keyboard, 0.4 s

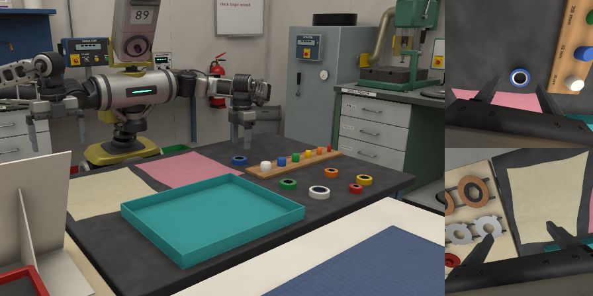R -441 308 1029, 0 100 0, 80 0 61, 110. L 64 400 1338, -2 100 1, 45 1 -89, 74. Base. Camera 473, 0 30 95, 100 0 0

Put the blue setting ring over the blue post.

L> a6 f7 s5 e8 l1
